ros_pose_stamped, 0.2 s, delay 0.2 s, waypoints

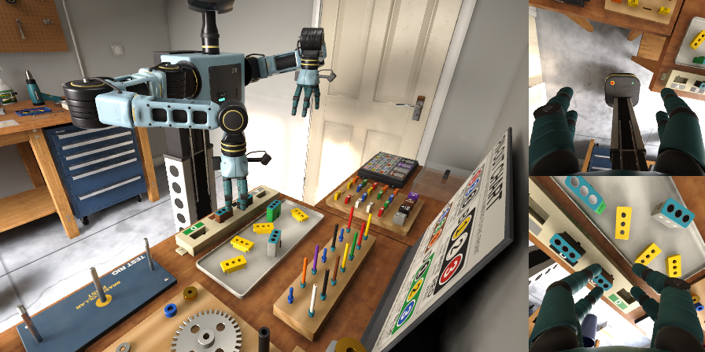R 388 -358 105, -1 -1 -100, 63 -77 0, 39, tips 19 -27 131, 19 28 131, -19 28 131, -19 -28 131. L 408 68 261, 0 0 -100, 0 -100 0, 112, tips 19 66 131, 19 -66 131, -19 -66 131, -19 66 131. Base. Camera 738 -850 482, -42 78 -46, 88 48 2
right_pose: {position: {x: 0.3880, y: -0.3584, z: 0.1045}, orientation: {x: 0.942, y: 0.336, z: -0.006, w: 0.002}}
right_gripper: {position: 0.0393}
right_thumb: {thumb_x: 0.0186, thumb_y: -0.0275, thumb_z: 0.1314}
right_index: {index_x: 0.0186, index_y: 0.0280, index_z: 0.1311}
right_middle: {middle_x: -0.0186, middle_y: 0.0276, middle_z: 0.1311}
right_ring: {ring_x: -0.0186, ring_y: -0.0277, ring_z: 0.1312}
left_pose: {position: {x: 0.4079, y: 0.0680, z: 0.2614}, orientation: {x: -1.000, y: 0.000, z: 0.001, w: 0.001}}
left_gripper: {position: 0.1117}
left_thumb: {thumb_x: 0.0185, thumb_y: 0.0661, thumb_z: 0.1310}
left_index: {index_x: 0.0186, index_y: -0.0661, index_z: 0.1310}
left_middle: {middle_x: -0.0186, middle_y: -0.0661, middle_z: 0.1310}
left_ring: {ring_x: -0.0186, ring_y: 0.0661, ring_z: 0.1310}
base: {forward: 0.0000, left: 0.0000, turn_left: 0.000}

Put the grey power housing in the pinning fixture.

right_pose: {position: {x: 0.4315, y: -0.3639, z: 0.1037}, orientation: {x: 1.000, y: -0.009, z: -0.002, w: 0.000}}
right_gripper: {position: 0.0387}
right_thumb: {thumb_x: 0.0186, thumb_y: -0.0276, thumb_z: 0.1314}
right_index: {index_x: 0.0186, index_y: 0.0281, index_z: 0.1310}
right_middle: {middle_x: -0.0186, middle_y: 0.0278, middle_z: 0.1310}
right_ring: {ring_x: -0.0186, ring_y: -0.0279, ring_z: 0.1311}
left_pose: {position: {x: 0.4074, y: 0.0682, z: 0.2618}, orientation: {x: -1.000, y: 0.000, z: 0.000, w: 0.001}}
base: {forward: 0.0004, left: 0.0000, turn_left: 0.000}
